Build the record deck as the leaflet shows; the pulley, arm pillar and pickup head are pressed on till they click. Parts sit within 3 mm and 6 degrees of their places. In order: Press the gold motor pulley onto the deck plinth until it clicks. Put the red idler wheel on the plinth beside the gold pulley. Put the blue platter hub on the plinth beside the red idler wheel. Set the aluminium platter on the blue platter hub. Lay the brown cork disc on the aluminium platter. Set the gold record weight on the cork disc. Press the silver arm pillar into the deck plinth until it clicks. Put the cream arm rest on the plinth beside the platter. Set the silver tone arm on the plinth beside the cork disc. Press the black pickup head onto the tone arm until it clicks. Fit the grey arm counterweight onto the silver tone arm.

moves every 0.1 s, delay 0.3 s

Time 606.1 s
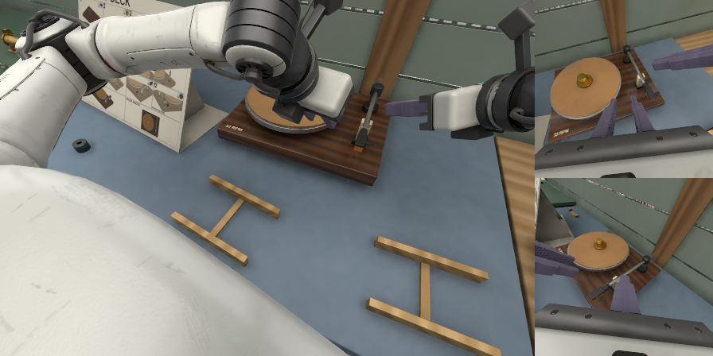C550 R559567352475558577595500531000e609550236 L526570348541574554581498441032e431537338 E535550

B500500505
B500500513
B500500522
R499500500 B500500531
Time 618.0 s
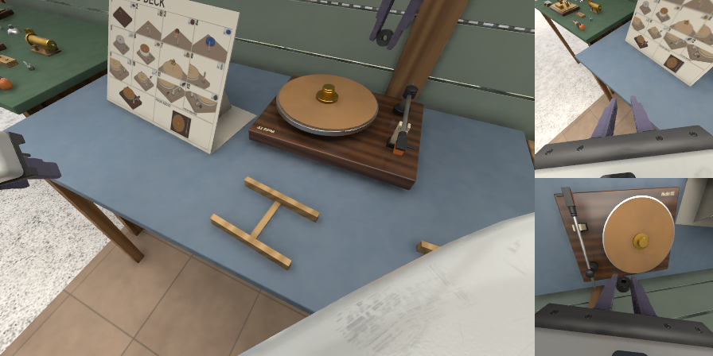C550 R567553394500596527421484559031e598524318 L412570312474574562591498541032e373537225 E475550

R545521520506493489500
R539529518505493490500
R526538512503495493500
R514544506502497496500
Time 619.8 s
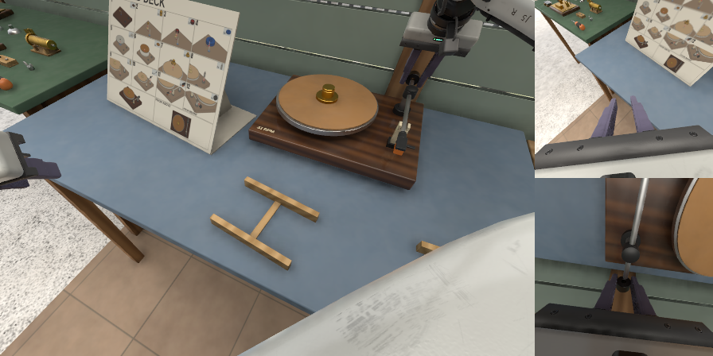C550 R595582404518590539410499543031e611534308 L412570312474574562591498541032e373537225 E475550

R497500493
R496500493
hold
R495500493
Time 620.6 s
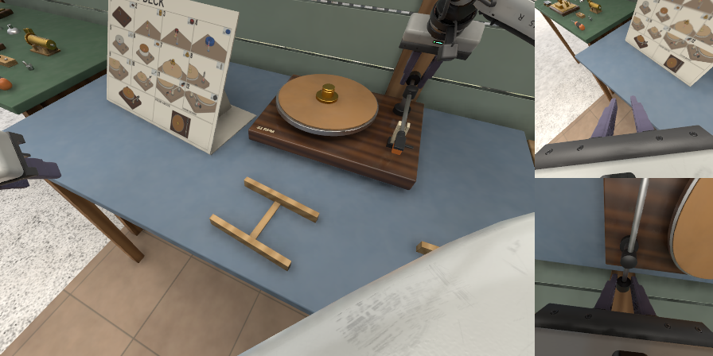C550 R593581400520588543410499544031e614534305 L412570312473574562591498541032e373537224 E475550

R499500500
R500500502
R501500504
hold
hold
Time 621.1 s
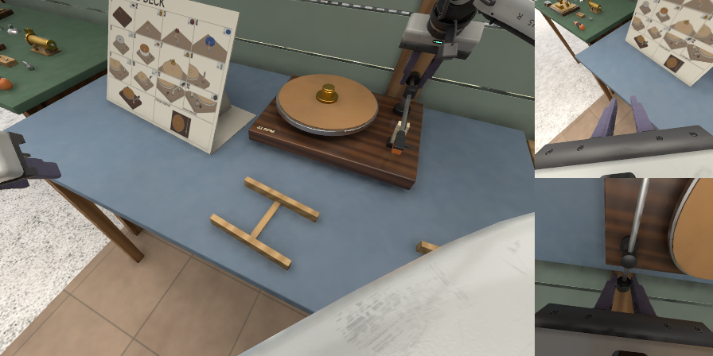C550 R593581401519589541410499543031e613534307 L412570312474574562591498541032e373537225 E475550

R500499501
hold
R500499500
hold
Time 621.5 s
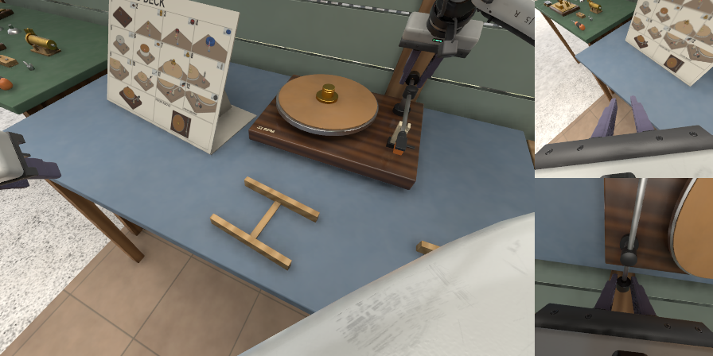C550 R594581402519589541410499543031e612534307 L412570312474574562591498541032e373537225 E475550

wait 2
R499500497
R497500494
R497500493
R497500493
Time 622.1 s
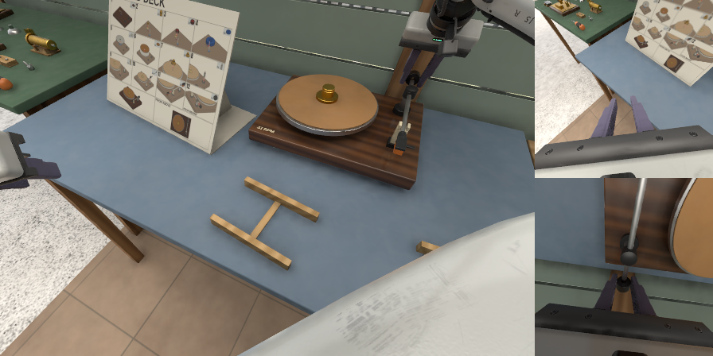C550 R594581402519589541410499543031e612534307 L412570312474574562591498541032e373537224 E475550

R496500493
hold
hold
R497500497
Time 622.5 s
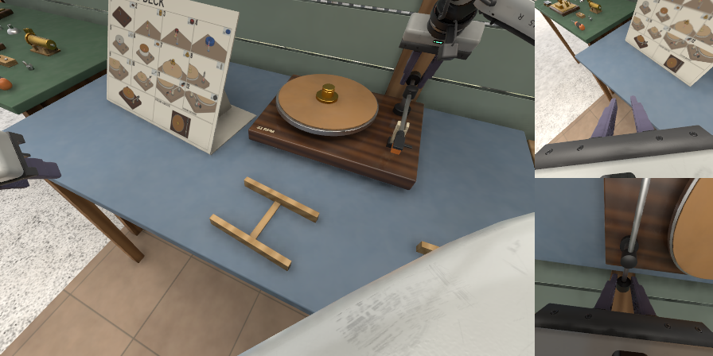C550 R593581400520588542410499544031e613534305 L412570312473574562591498541032e373537224 E475550

R499500500
R500500503
R501500504
R501499503
hold
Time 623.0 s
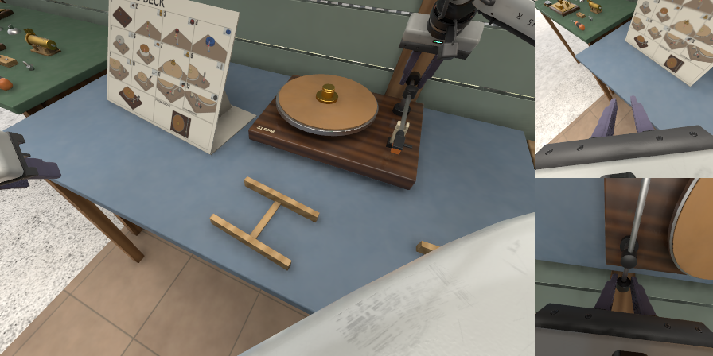C550 R593581401519589541410499543031e612534307 L412570312474574562591498541032e373537225 E475550

hold
R500500501
hold
R500500500
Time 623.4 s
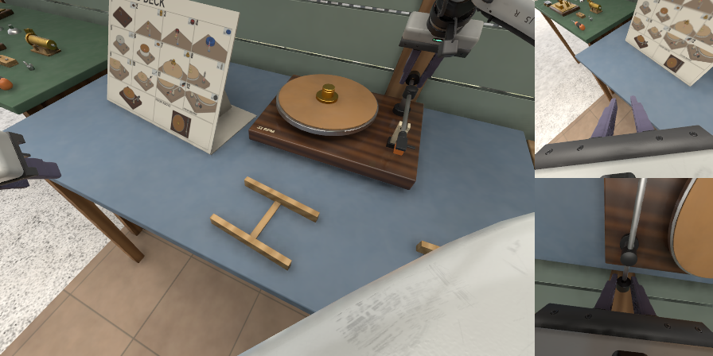C550 R594581402519589541410499543031e612534307 L412570312474574562591498541032e373537225 E475550

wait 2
R499500496
R497501493
R497501493
R497500494
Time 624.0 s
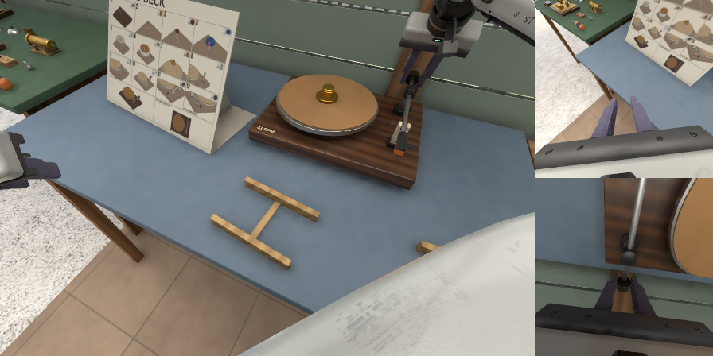C550 R594581402519589541410499543031e612534307 L412570312474574562591498541032e373537225 E475550

R498500496
hold
hold
hold
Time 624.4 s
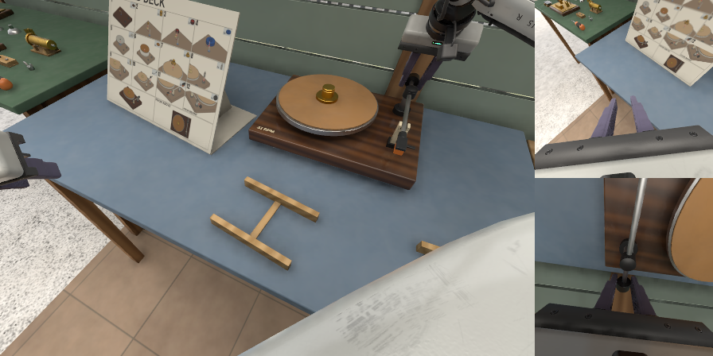C550 R592581399519589541410499543031e614534306 L412570312474574562591498541032e373537225 E475550

R496499492
R493499485
R493500484
R494500487
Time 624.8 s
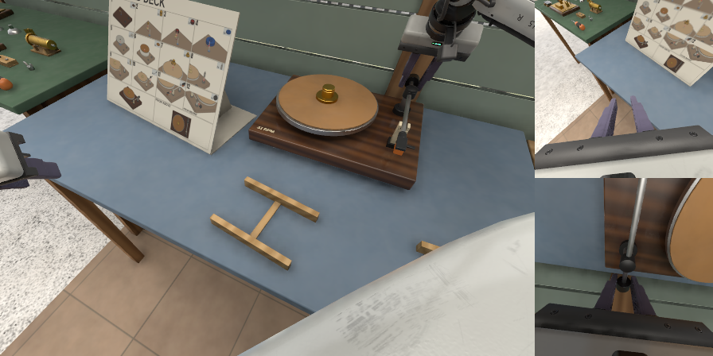C550 R592582398519589541410499543031e614534305 L412570312474574562591498541032e373537224 E475550

R497500493
hold
hold
hold
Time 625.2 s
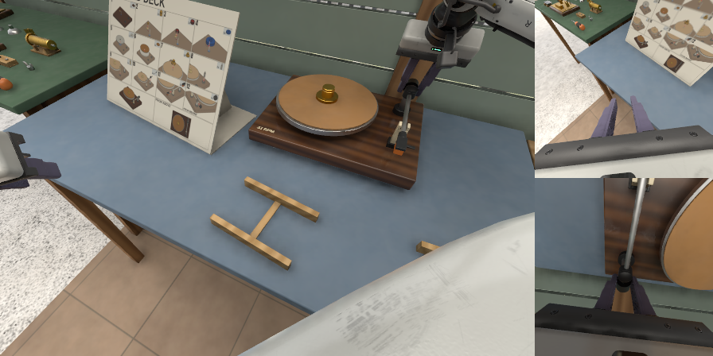C550 R589581392519589541410499543031e617534302 L412570312474574562591498541032e373537225 E475550

hold
hold
R499499500
hold
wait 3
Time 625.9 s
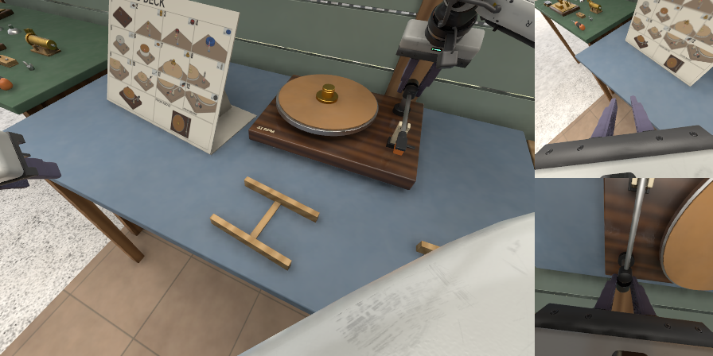C550 R589581392519589541410499543031e616534303 L412570312474574562591498541032e373537225 E475550

R500500500500500500516
hold
hold
hold
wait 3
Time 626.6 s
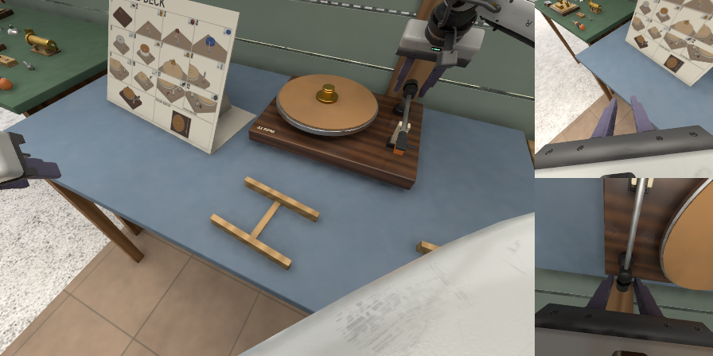C550 R589581392519589541410499543047e616534303 L412570312474574562591498541032e373537225 E475550

hold
hold
hold
R500500500500500500460
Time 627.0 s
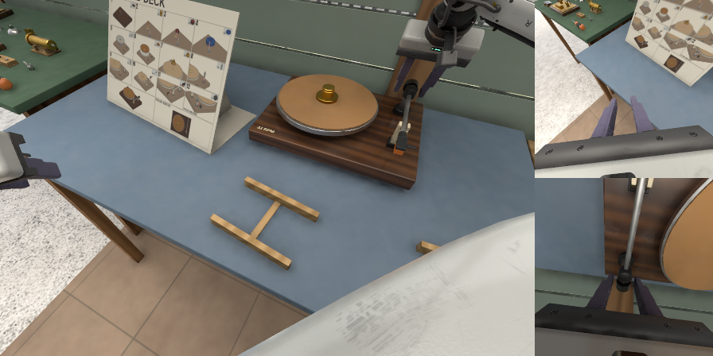C550 R589581392519589541410499543047e616534303 L412570312474574562591498541032e373537225 E475550

R500500500500500500460
R500500500500500500460
R500500500500500500460
R500500500500500500490
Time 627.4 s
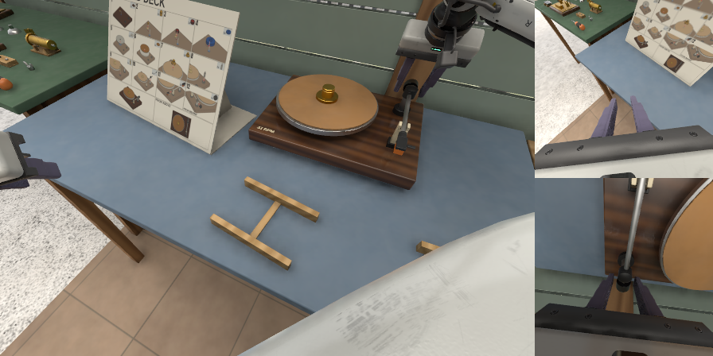C550 R589581392519589541410499543047e616534303 L412570312474574562591498541032e373537225 E475550

R500500500500500500490
R500500501500500500490
hold
R501500502
hold
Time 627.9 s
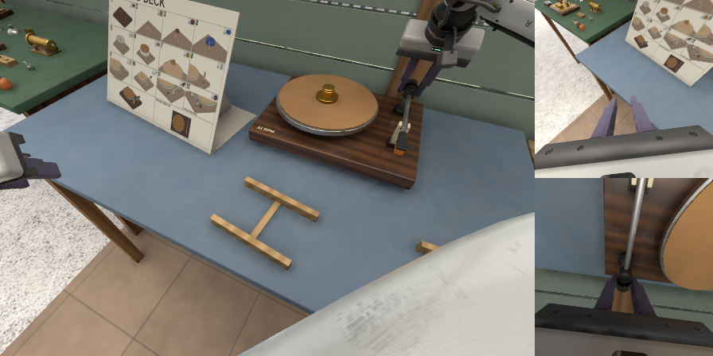C550 R589581393519589541410500543031e616534303 L412570312474574562591498541032e373537225 E475550

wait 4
R500500500500500500515
hold
hold
hold
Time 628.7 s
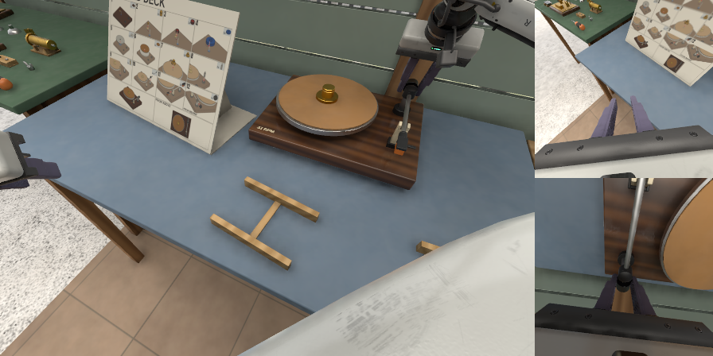C550 R589581393519589541410499543031e616534303 L412570312474574562591498541032e373537225 E475550

hold
hold
R499492497 L500500500500500500540
R497483492500501501540 L500500500500500500540
R497472486500503503540 L500500500500500500540
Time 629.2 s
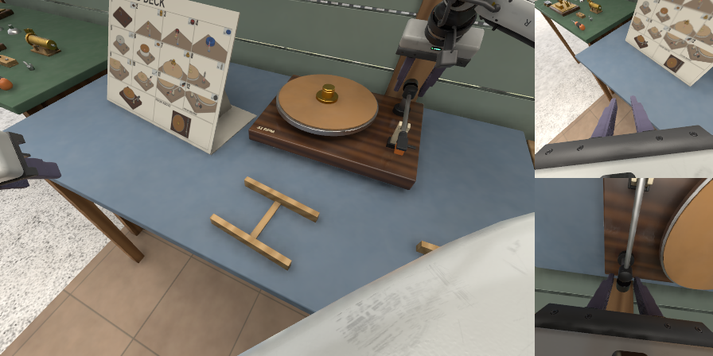C550 R589581393519589541410499543046e616534303 L412570312474574562591498541032e373537225 E475550

R499463483500506506540 L500500500500500500540
R502461481499510509540 L500500500500500500540
R504464481499512511540 L500500500500500500540
R506467483499513512540 L500500500500500500540
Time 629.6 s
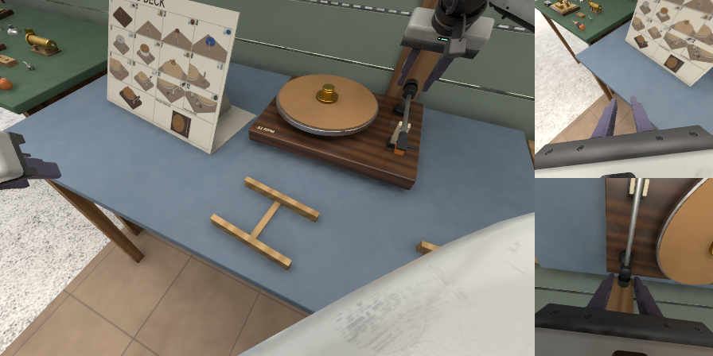C550 R588572389517590540411496546046e617532301 L412570312474574562591498541048e373537225 E475550

R506469484499513512539 L500500500500500500529
R504473486499511510500
R504478489499508508500
R503485493499506506500
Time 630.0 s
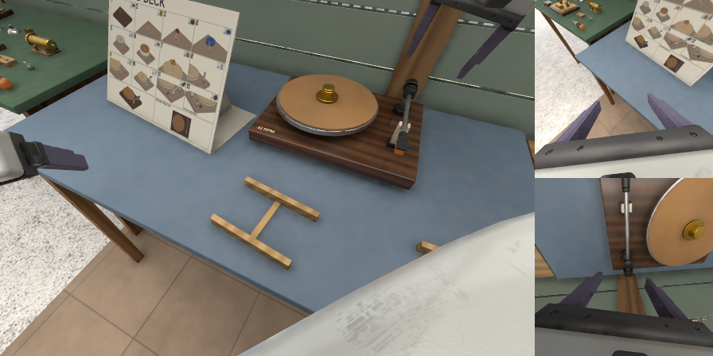C550 R590558382510592537421484559110e619531300 L412570312474574562591498541118e373537225 E475550

R502491496500504504500
R500496498
hold
hold
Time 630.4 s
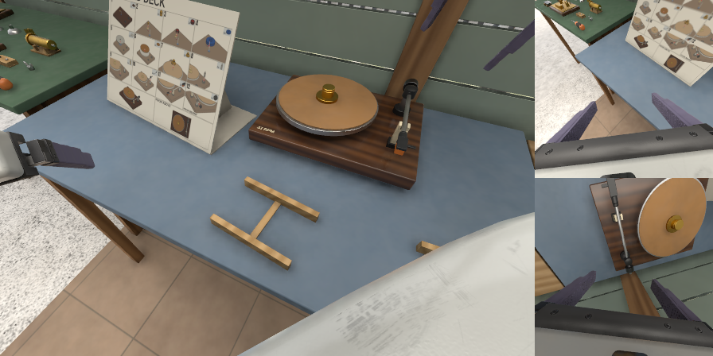C550 R592548376502593536433475570128e619529299 L412570312474574562591498541127e373538225 E475550

hold
hold
hold
hold
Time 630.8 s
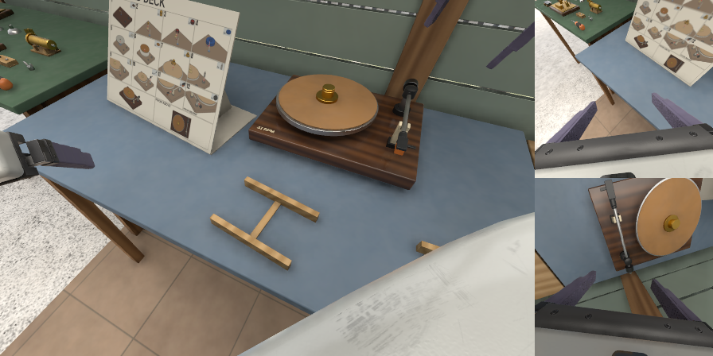C550 R592547376502593536434474570128e619529299 L412570312474574562591498541127e373537225 E475550

hold
hold
hold
hold
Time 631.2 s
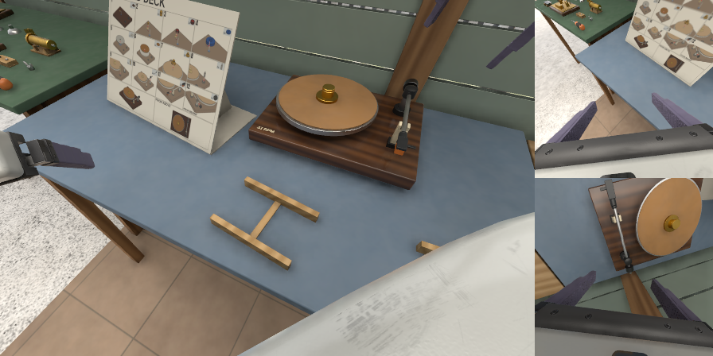C550 R592547376502593536434474570128e619529299 L412570312474574562591498541127e373537225 E475550

hold
hold
hold
hold
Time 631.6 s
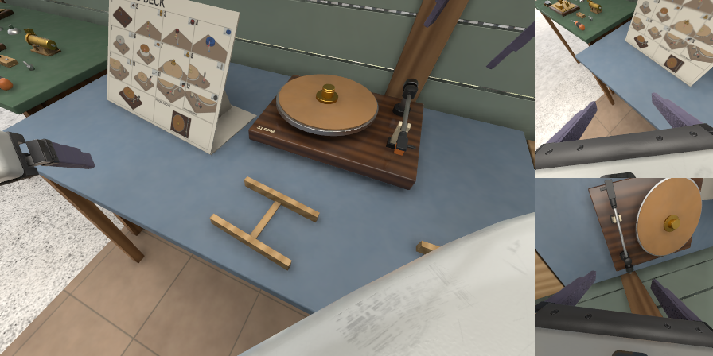C550 R592547376502593536434474570128e619529299 L412570312474574562591498541127e373537225 E475550

done
